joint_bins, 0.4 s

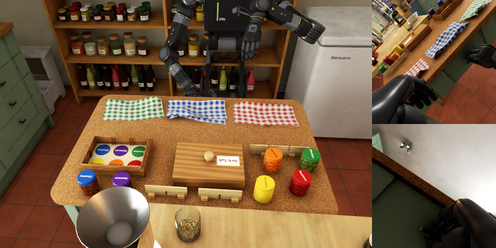R joints 39 23 -50 72 -101 -36 138, 689 -133 763, 92 16 -35, 34 6 94, 2, tips 14 40 123, 21 58 125, 4 55 123, -12 56 122, -28 58 109. L joints 86 33 -58 121 53 -97 58, 493 74 956, 8 -2 -100, -96 26 -9, 55, tips 15 -12 125, 21 -82 126, 4 -82 126, -13 -83 121, -27 -85 109. Torso joints 191. Base. Camera 1715 -55 1590, -75 -10 -66, -11 99 -3

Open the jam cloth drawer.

113 135 132 150 135 127 113 0 128 128 128 128 128 128 128 128 128 128 128 128 128 128 128 128 128 128 127 128 128 127 147 128 128 128 128 128 128 128 128 128 128 128 128 128 128 128 128 128 128 128
